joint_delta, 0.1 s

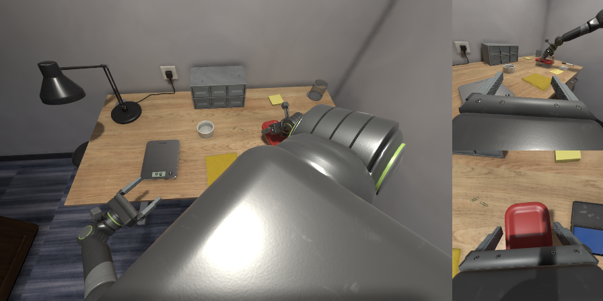R joints -21 50 73 44 -27 21, 311 -662 802, 46 -28 -84, -53 -85 0, 110. L joints 19 -5 50 89 -83 67, 469 -50 896, 0 -100 0, -100 0 0, 103. Torso joints 850. Camera 100 -55 1547, 35 -40 -85, -75 -66 0

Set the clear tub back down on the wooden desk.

R443537583461490593500 L499500501500500500500
